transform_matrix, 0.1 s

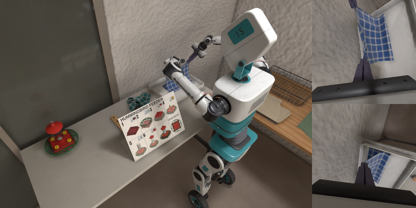R 666 -265 184, 44 29 -85, -89 2 -45, 2. L 668 -29 169, 53 -30 -79, -83 1 -56, 2. Base. Camera -314 923 1120, 56 -46 -69, -64 -77 0
right matrix: 0.116 -0.892 0.436 0.666 -0.957 0.016 0.288 -0.265 -0.264 -0.451 -0.852 0.184; gripper: 0.002
left matrix: -0.176 -0.828 0.532 0.668 -0.954 0.010 -0.299 -0.029 0.242 -0.560 -0.792 0.169; gripper: 0.002
base: 0.000 0.000 0.000

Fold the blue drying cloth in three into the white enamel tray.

right matrix: 0.123 -0.880 0.458 0.675 -0.957 0.016 0.288 -0.265 -0.261 -0.474 -0.841 0.176; gripper: 0.000
left matrix: -0.178 -0.823 0.539 0.677 -0.954 0.010 -0.299 -0.029 0.241 -0.567 -0.788 0.161; gripper: 0.000
